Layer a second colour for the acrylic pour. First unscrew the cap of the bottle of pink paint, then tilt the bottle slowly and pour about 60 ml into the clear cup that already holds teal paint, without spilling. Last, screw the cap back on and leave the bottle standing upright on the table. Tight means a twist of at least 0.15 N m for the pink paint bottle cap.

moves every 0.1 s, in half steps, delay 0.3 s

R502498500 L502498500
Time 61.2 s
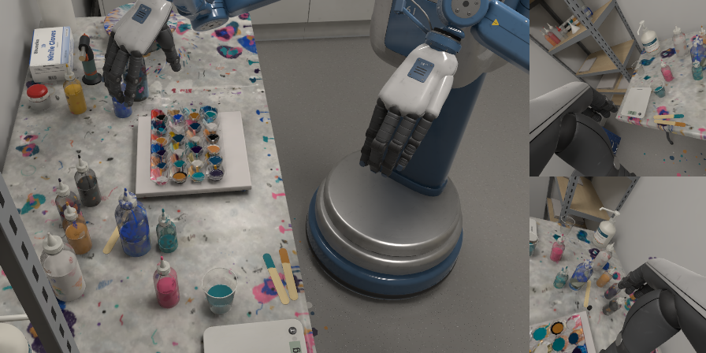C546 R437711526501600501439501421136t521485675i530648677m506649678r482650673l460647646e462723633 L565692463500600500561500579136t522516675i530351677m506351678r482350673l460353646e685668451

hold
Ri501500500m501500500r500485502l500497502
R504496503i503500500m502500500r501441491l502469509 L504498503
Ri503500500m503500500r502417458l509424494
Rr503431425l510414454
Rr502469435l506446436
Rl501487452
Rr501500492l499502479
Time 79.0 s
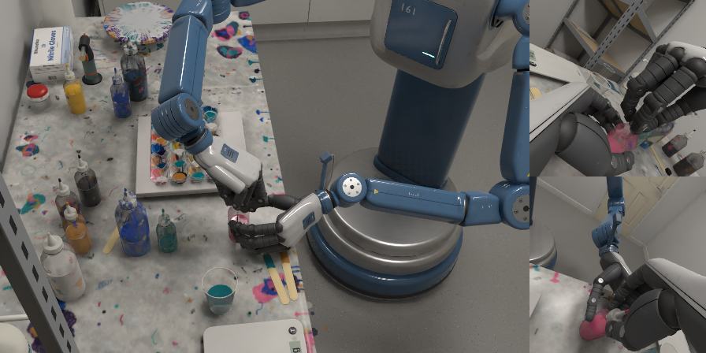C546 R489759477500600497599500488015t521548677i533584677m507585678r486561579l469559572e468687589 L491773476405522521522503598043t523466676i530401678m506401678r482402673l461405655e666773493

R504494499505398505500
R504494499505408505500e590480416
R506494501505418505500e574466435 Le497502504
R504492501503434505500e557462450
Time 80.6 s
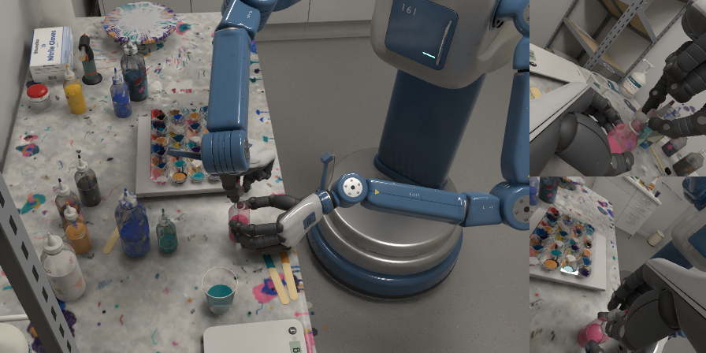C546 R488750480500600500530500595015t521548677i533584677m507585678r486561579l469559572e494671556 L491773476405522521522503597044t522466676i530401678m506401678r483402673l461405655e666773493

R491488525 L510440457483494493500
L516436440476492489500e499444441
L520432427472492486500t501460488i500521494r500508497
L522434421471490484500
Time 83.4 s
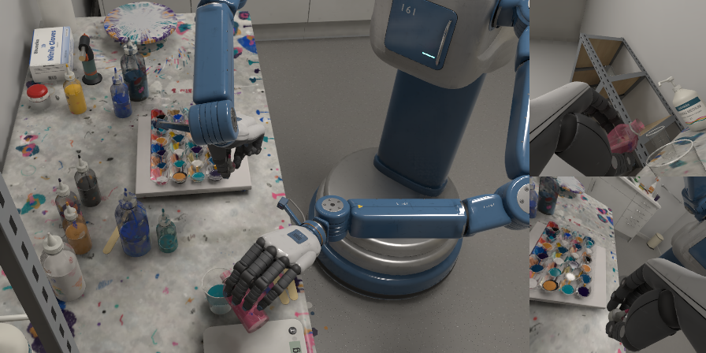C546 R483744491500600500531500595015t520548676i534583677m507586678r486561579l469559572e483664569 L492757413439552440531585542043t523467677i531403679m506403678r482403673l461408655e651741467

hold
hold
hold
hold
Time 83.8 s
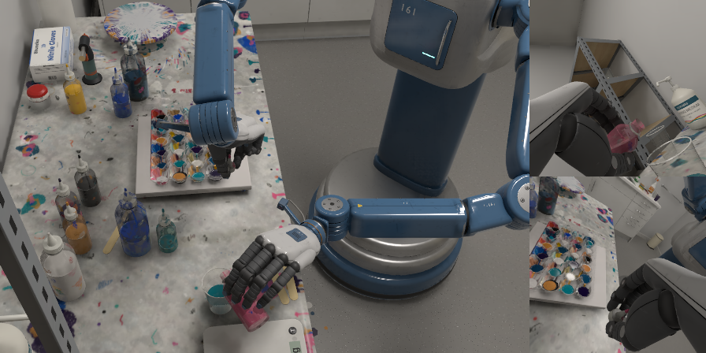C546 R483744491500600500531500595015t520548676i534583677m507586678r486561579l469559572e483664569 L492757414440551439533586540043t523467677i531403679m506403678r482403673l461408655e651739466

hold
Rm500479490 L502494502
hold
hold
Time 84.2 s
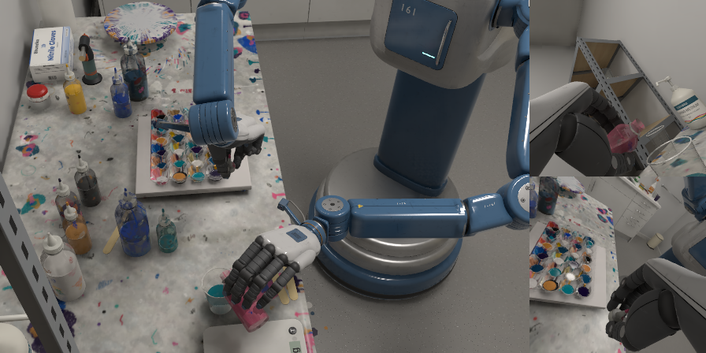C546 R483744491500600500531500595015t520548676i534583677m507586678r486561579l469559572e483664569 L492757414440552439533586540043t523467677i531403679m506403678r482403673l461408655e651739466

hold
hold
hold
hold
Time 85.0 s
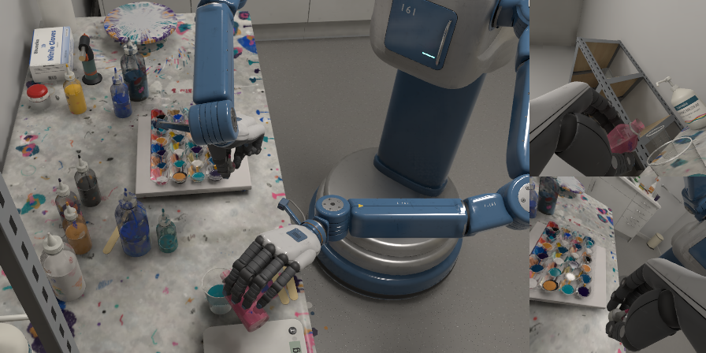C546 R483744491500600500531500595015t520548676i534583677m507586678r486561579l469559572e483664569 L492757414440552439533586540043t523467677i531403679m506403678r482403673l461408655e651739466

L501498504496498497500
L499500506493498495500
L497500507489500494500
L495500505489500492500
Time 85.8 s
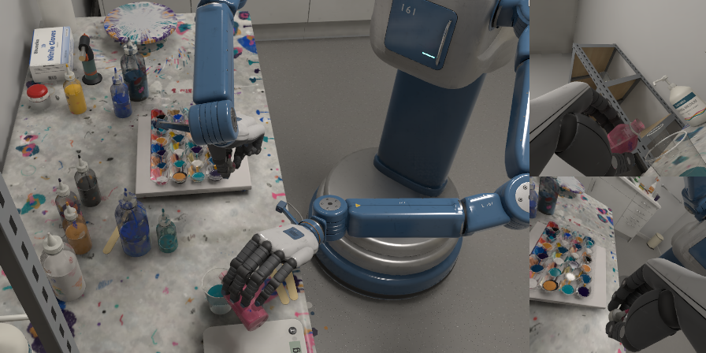C546 R483744491500600500531500595016t520548676i532584677m507585678r486561579l469559572e483664569 L491758414443550435537586534043t523467677i531403679m506403678r482403673l461408655e650739466

L499496506491500494500
L499494504493502495500
L502494502495502495500
L502492502497500495500
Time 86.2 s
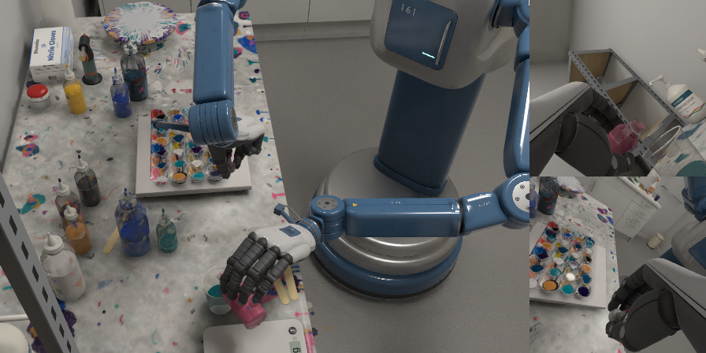C546 R483744491500600500531500595016t520548676i532584677m507585678r486561579l469559572e483664569 L490758415446548431541587528043t523467677i531403679m506403678r482403673l461408655e649739467

L501494504496500497500
L499494504494500497500
L502496502494500497500
L500492502494500497500e488490498
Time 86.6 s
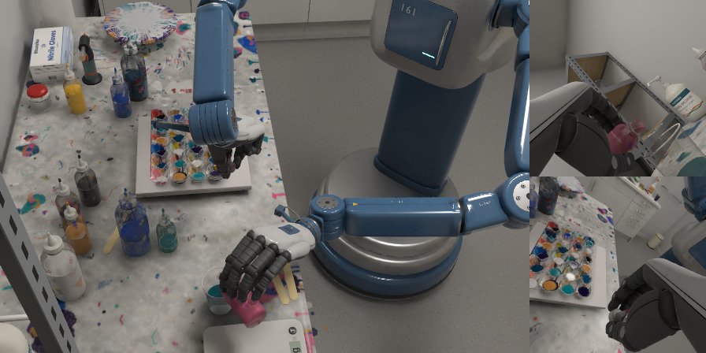C546 R483744491500600500531500595016t520548676i532584677m507585678r486561579l469559572e483664569 L490757415447548430544586525043t523467677i531403679m506403678r482403673l461408655e649738466

L501494504494500497500
L499492504495500495500
L501494504495500495500
L500492502494500497500
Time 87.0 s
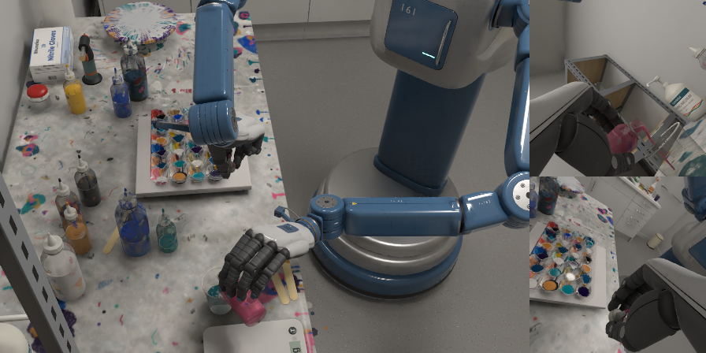C546 R483744491500600500531500595016t520548676i532584677m507585678r486561579l469559572e483664569 L490757415448546428546586522043t523467677i531403679m506403678r482403673l461408655e648737466

L501496504494500497500
L500494502494500497500
L499494504495500495500
hold
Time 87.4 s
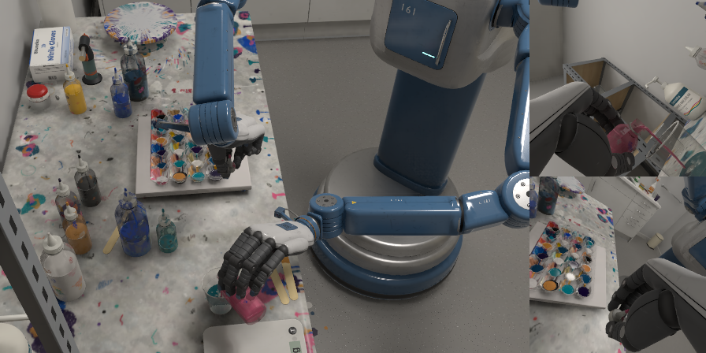C546 R483744491500600500531500595016t520548676i532584677m507585678r486561579l469559572e483664569 L490756416449545427548585519043t523467677i531403679m506403678r482403673l461408655e648736465

L501494504496500497500
L501494504494500497500
L501494504494500497500
L499494504495500495500
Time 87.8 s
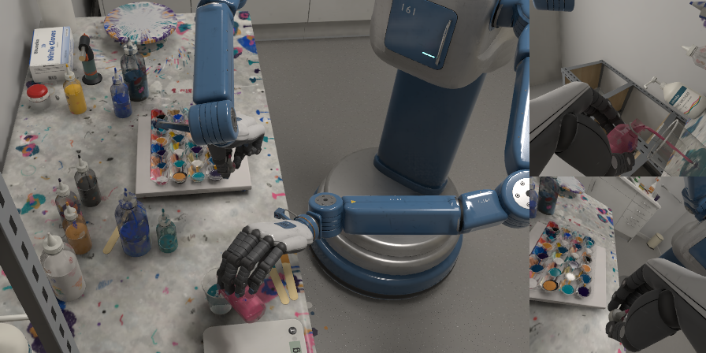C546 R483744491500600500531500595016t520548676i532584677m507585678r486561579l469559572e483664569 L490756416450544425551585516043t523467677i531403679m506403678r482403673l461408655e648735465

L500494502495500495500
L500494502494500497500
hold
Rt503538484i497481493m501479489
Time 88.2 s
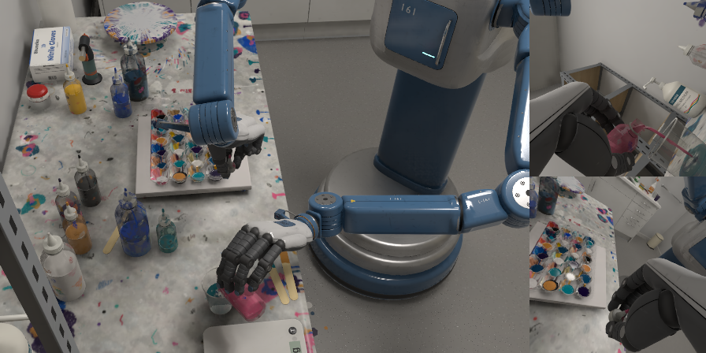C546 R483744491500600500531500595016t520548676i532584677m507585678r486561579l469559572e483664569 L490755416452543424553584513043t523467677i531403679m506403678r482403673l461408655e647734465

L502496502
hold
Rm498480491
L502496502
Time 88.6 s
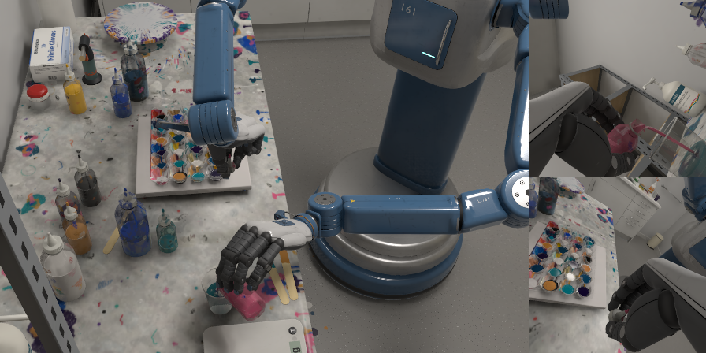C546 R483744491500600500531500595016t520547676i532584677m509586678r486561579l469559572e483664569 L489755416452542423554583512043t523467677i531403679m506403678r482403673l461408655e647734464

hold
Rt505539484m499479490
hold
hold
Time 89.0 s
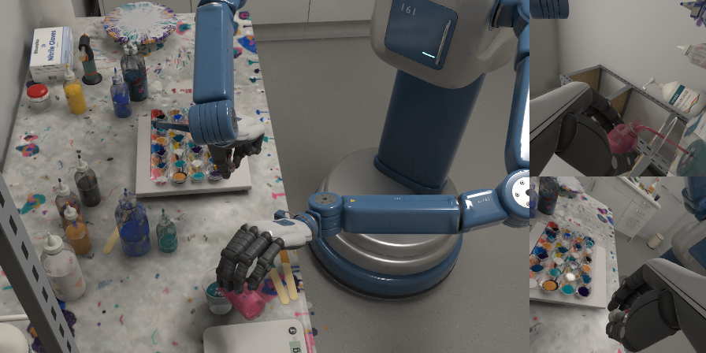C546 R483744491500600500531500595016t519547676i532584678m509586678r486561579l469559572e483664569 L490755416452542423554583512043t523467677i531403679m506403678r482403673l461408655e647734464

hold
hold
hold
hold
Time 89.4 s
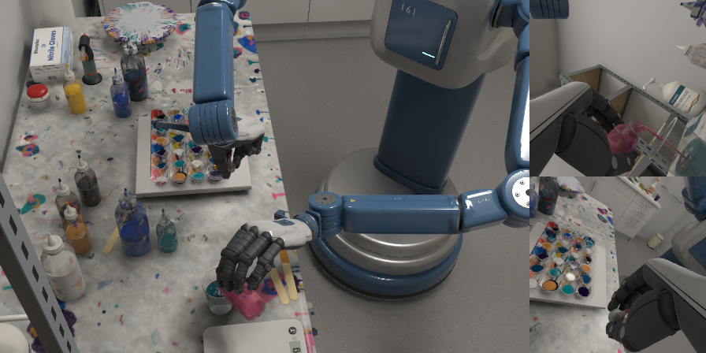C546 R483744491500600500531500595016t519547676i532584678m509586678r486561579l469559572e483664569 L490755416452542423554583512043t523467677i531403679m506403678r482403673l461408655e647734464

hold
hold
L502498502502500500500
L502500500506500503500
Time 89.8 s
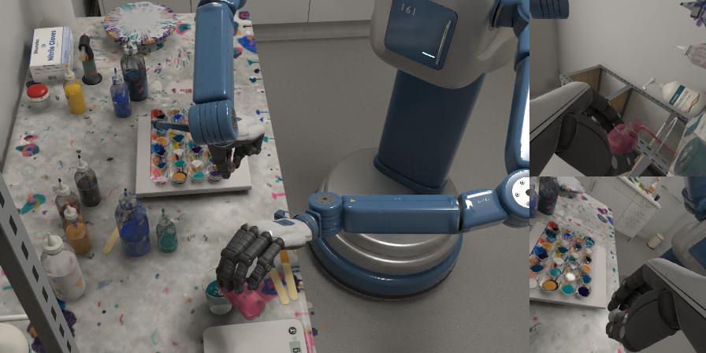C546 R483744491500600500531500595016t519547676i532584678m509586678r486561579l469559572e483664569 L490755416452542423554583512043t523467677i531403679m506403678r482403673l461408655e647734464

L504502499513500509500
L505506497518500514500e497512507
L507508497521500518500
L507506495521500518500
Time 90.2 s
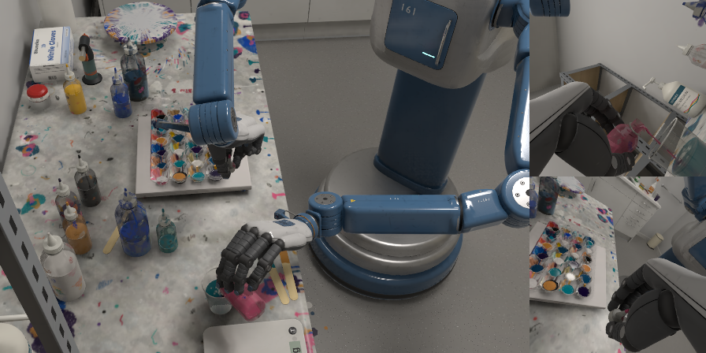C546 R483744491500600500531500595016t519547676i532584678m509586678r486561579l469559572e483664569 L490755416451543424553584514043t523467677i531403679m506403678r482403673l461408655e647734465

L507502495521500516500
L507498493518500514500
L507496493516500513500e497506504
L507492493514500513500
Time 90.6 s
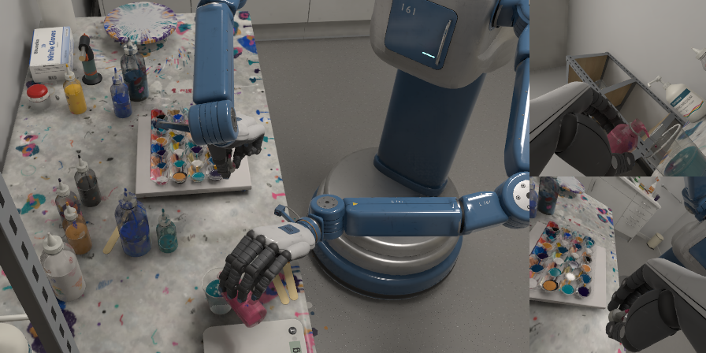C546 R483744491500600500531500595016t519547676i532584678m509586678r486561579l469559572e483664569 L490757415446548431543586527043t523467677i531403679m506403678r482403673l461408655e649737466

L507492495514498513500
L507494495516498511500
L505498497516500511500
L505498495516500513500
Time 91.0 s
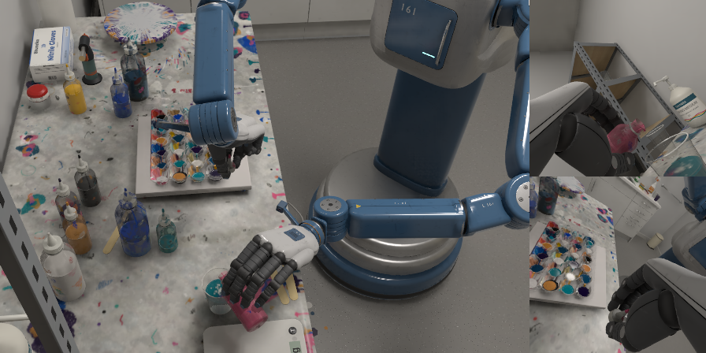C546 R483744491500600500531500595016t519547676i532584678m509586678r486561579l469559572e483664569 L491757414441551437535586537043t523467677i531403679m506403678r482403673l461408655e650739466

Rt506539484m499478489 L507500497516500513500
L507498497516500513500e497506504
L507498495516500513500
L505500497516500513500
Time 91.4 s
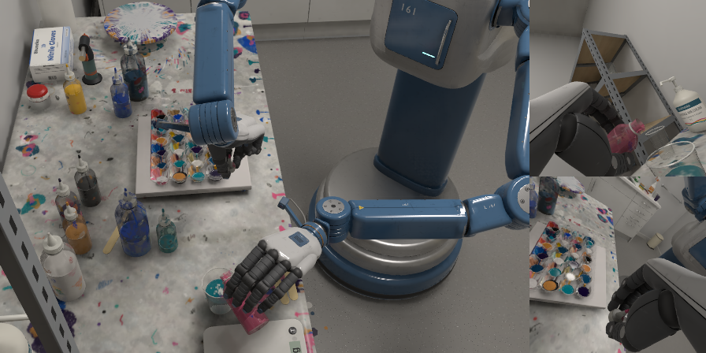C546 R483744491500600500531500595016t519547676i532584678m509586678r486561579l469559572e483664569 L492758413437553443527584548043t523467677i531403679m506403678r482403673l461408655e651741467

L504500499516500511500
L506496499516500511500
L508488510518502514500
L511482525522504514500
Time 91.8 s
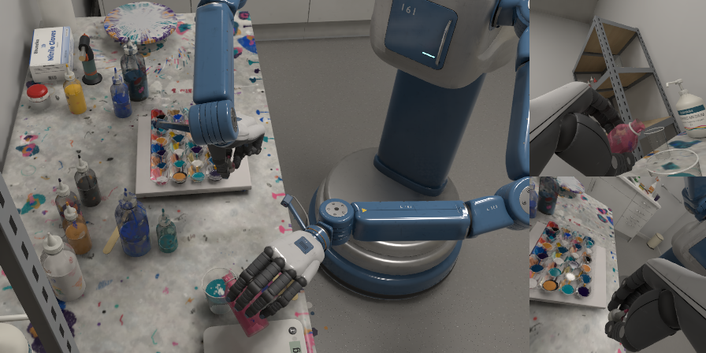C546 R483744491500600500531500595016t521547677i532584678m508585677r486561579l469559572e483664569 L493758412432553450519580557043t523467677i531403679m506403678r482403673l461408655e653743468

L516472542526506515500e521500496
L520462555528508516500e528494491
L520454563529510516500
L520452567532512514500
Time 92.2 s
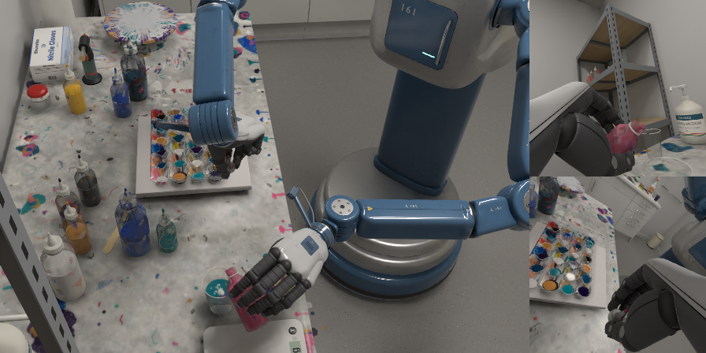C546 R483744491501600500531500595016t521547677i532584678m508585677r486561579l469559572e483664569 L494756415426553459513572568043t523467677i531403679m506403678r482403673l461408655e655745469

L517460569532512514500
L515468570531512516500e524502501
L508490575531512516500
L497510577531512516500
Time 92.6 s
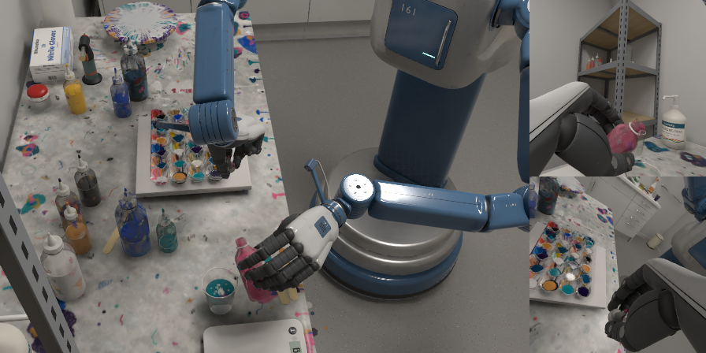C546 R483744491501600500531500595016t521547677i532584678m508585677r486561579l469559572e483664569 L498748428418551476511557582043t523467677i531403679m506403678r482403673l461408655e663744468

L488536581531514516500
Rt503539484m500480490 L484550584531512516500e497552538
L484558584531512516500e494556544
L481560586531512516500e492560549
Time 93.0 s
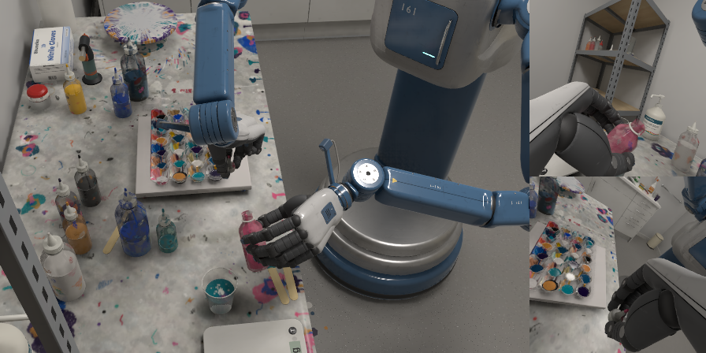C546 R483744491500600500531500595016t521547677i532584678m508585677r486561579l469559572e483664569 L498747445411545493512538592043t523467677i531403679m506403678r482403673l461408655e667747470

R505500495 L482560584529512516500e491562555
R511502484 L482558580528510516500e491560557
R519508465 L487556567524508513500
R528512448e559526436 L490552551518506510500
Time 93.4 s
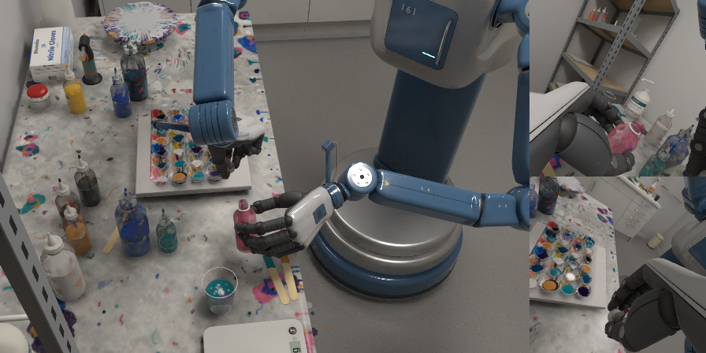C546 R483744491500600500531500595016t521547677i532584678m510585678r486561579l469559572e483664569 L494759463406534510517518597043t523467677i531403679m506402678r482403673l461408655e667759478

R529516445e569526430 L494542529511504506500
R528520450e568526436 L499530514
R518518469e550524455 L502518502
R511514486 L502508502500500500500
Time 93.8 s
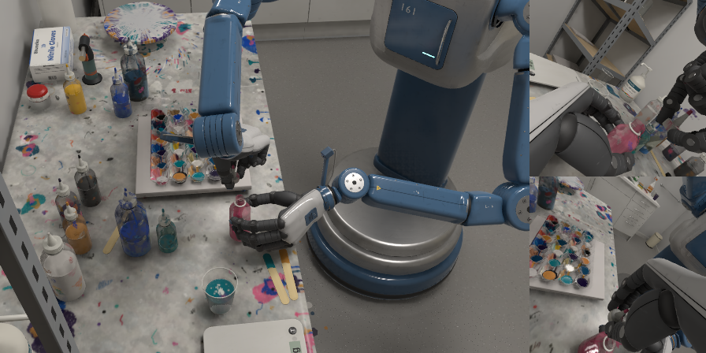C546 R487746483501600501531499595016t521547677i532584678m510585678r486561579l469559572e489667561 L491770476405523520522505598043t523467677i531403679m506402678r482403673l461408655e666770490

R502508500 L502506502
R499504504 L501504504500500498500i498526492m500515495r501506499l500501500
L500504502
hold
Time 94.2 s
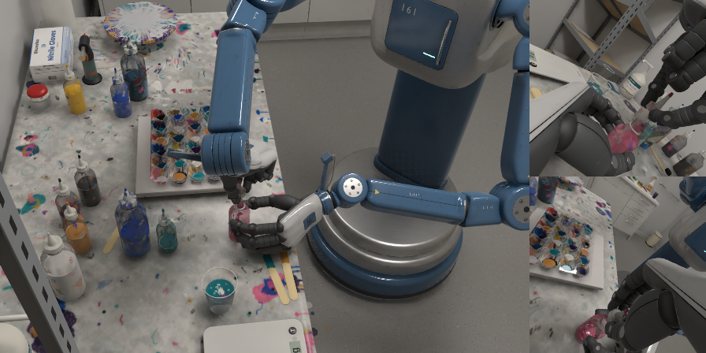C546 R490750477501600501531499595016t521547677i532584678m510585678r486561579l469559572e498670553 L491773476405522521522504597043t524467677i531402679m506402678r482403673l461408655e666773493

hold
hold
hold
hold
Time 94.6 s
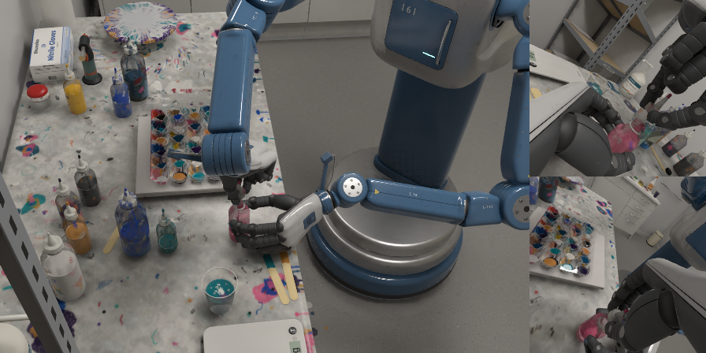C546 R489750477500600500531500595016t521547677i532584678m510585678r486561579l469559572e498670553 L491773476405522521522504597043t524467677i530402679m506403678r482404673l461409655e666773493

hold
hold
hold
hold
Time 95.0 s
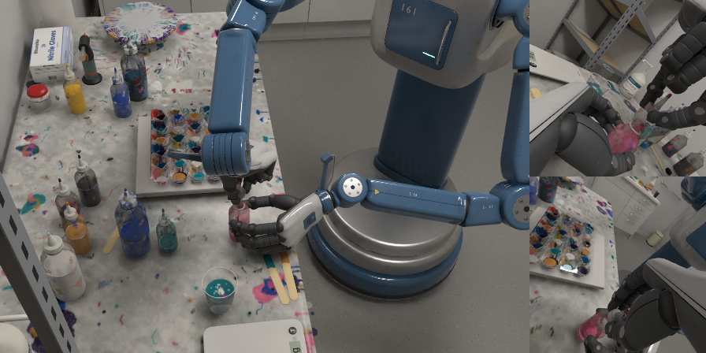C546 R489750477500600500531500595016t521547677i532584678m510585678r486561579l469559572e498670553 L491773476405522521522504597043t524467677i530402679m506403678r482404673l461409655e666773493

hold
R500508502
R500518502
R500524502
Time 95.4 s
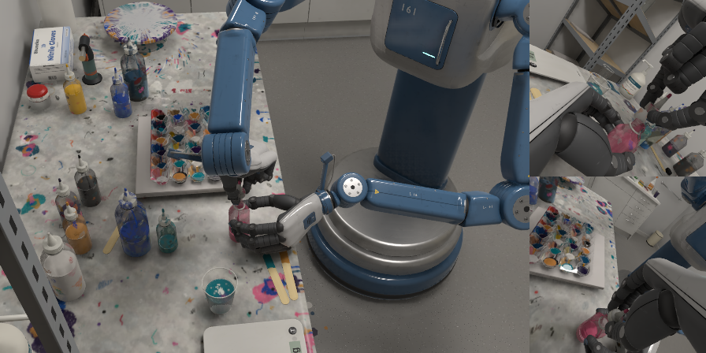C546 R489750477500600500531500595016t521547677i532584678m510585678r486561579l469559572e498670553 L491773476405522521522504597043t524467677i530402679m506403678r482404673l461409655e666773493

R500522502
R501516504
R501512504
R499510504
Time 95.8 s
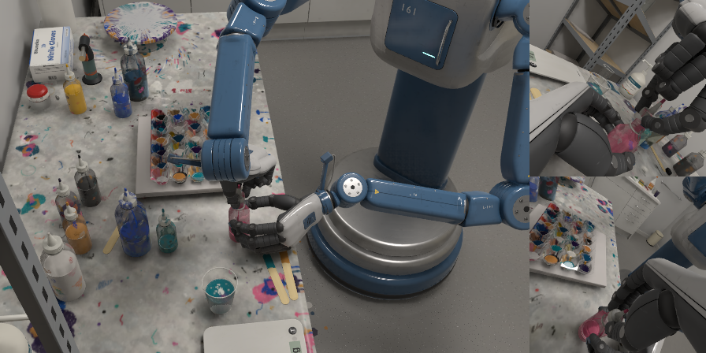C546 R489754477501600500531499595016t521547677i532584678m510585678r486561579l469559572e498672553 L491773476405522521522504597043t524467677i530402679m506403678r482404673l461409655e666773493

R500510502
R502510502t503540484i498482493m498480491
R502514502
hold
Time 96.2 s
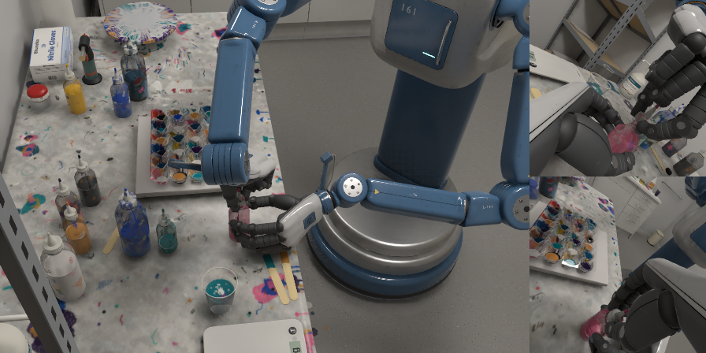C546 R489757477500600500531499595016t521547677i532584678m510585677r486561579l469559572e498674553 L491773476405522521522504597043t524467677i530402679m506403678r482404673l461409655e666773493

hold
R502502502
R502490502
R500478502e510494492
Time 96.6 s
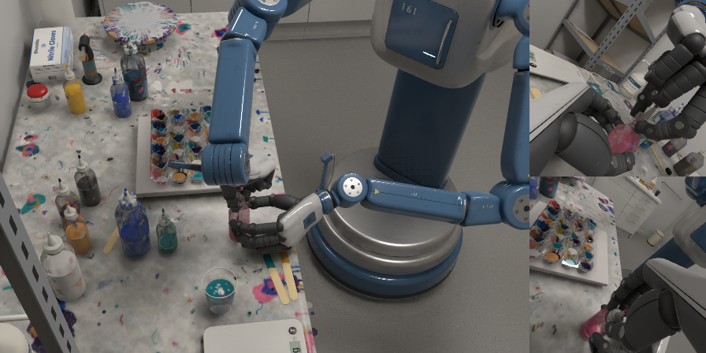C546 R489757477500600500531499595016t521547677i534583677m509585677r486561579l469559572e498675552 L491773476405522521522504597043t524467677i530402679m506403678r482404673l461409655e666773493

R499468504e509486494 L502504502
R501466504 Lt500456486
R503474505
R502484502
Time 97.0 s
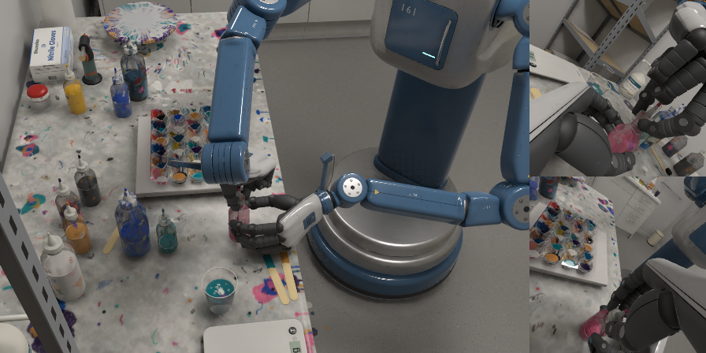C546 R489754476500600500531499595016t521547676i534583677m509585678r486561579l469559572e498674552 L491773476405522521522504597043t525467677i530402679m506403678r482404673l461409655e666773493

hold
hold
hold
hold
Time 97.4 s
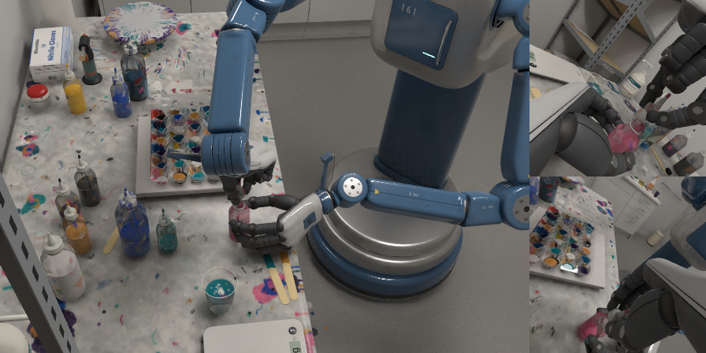C546 R489750476500600500531500595016t521547676i534583677m509585678r486561579l469559572e498670553 L491773476405522521522504597043t524467677i530402679m506403678r482404673l461409655e666773493

R501508504
R503518507
R501524506
R501520504
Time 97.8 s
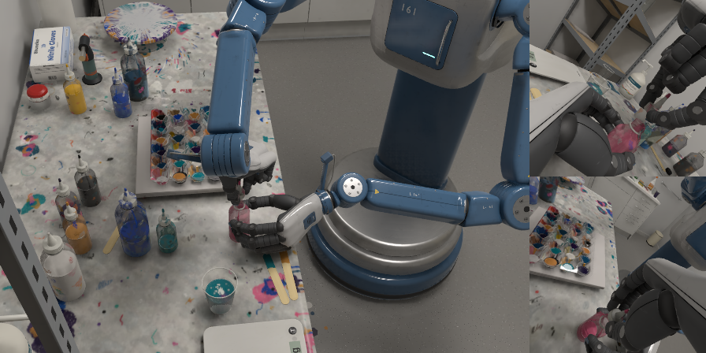C546 R489750476500600500531500595016t521547676i534583677m509585678r486561579l469559572e498670553 L491773476405522521522504597043t524467677i530402679m506403678r482404673l461409655e666773493

R500516502
R502512502
R502510502
R501510504
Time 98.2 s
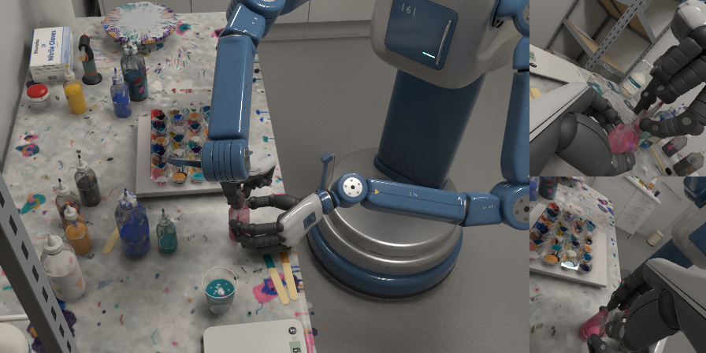C546 R489755477501600500531499595016t521547676i534583677m509585678r486561579l469559572e498673553 L491773476405522521522504597043t524467677i530402679m506403678r482404673l461409655e666773493

R501510504 Lt499456486i500526493r500506498
R499508504
R502504502
hold
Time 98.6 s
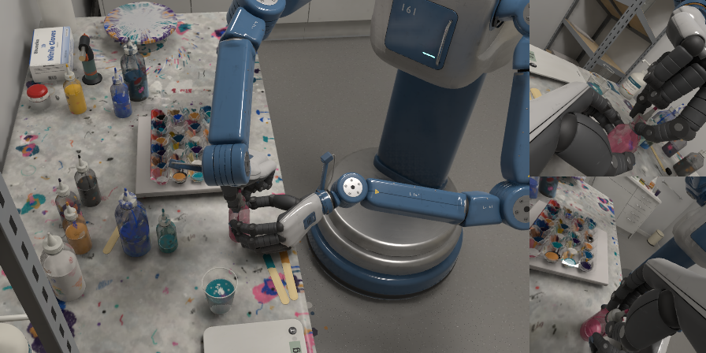C546 R489758477500600500531500595016t521547676i534583677m509585678r486561579l469559572e498675553 L491773476405522521522504597043t524467677i530402679m506403678r482404673l461409655e666773493

hold
hold
R500502502500520500500t505539484m499479490e512512492 L502508502
R500502502500542500500 L502512502
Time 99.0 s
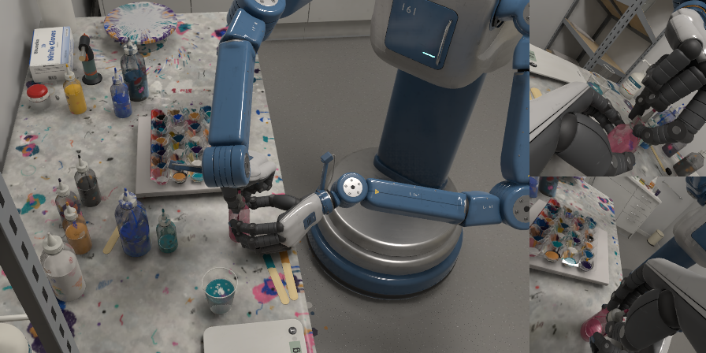C546 R489758477500600500531499595016t521547676i534583677m509586678r486561579l469559572e498675553 L491773476405522521522504597043t524467677i531402679m506403678r482404673l461409655e666773493

R499502504498562500500
R499502504498576500500
R497502504498594500500e448510547
R497502504498606500500 Lt498456485r500505499
